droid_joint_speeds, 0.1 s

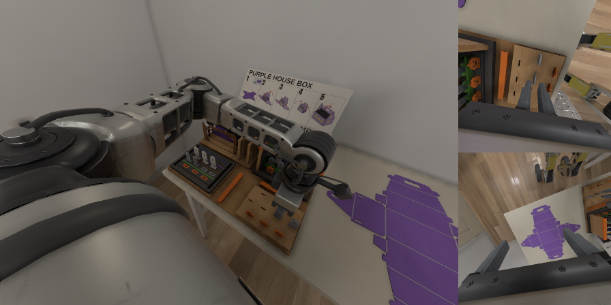R joints -8 131 35 99 -45 102 -150, 342 -316 427, 0 0 -100, 0 100 0, 110. L joints 79 33 -92 120 -102 88 5, 335 79 87, 0 0 -100, -99 -13 0, 14. Torso joints 427. Base. Head 43 45. Camera 99 55 483, 52 48 -71, 68 -73 0

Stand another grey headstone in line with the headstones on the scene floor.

[0.00, 0.00, 0.00, 0.00, 0.00, 0.00, 0.00, 0.00, 0.00, 0.00, 0.00, 0.00, 0.00, 0.00, 0.00, 0.88, 0.000, 0.000, 0.000, 0.00, 0.00, 0.00]
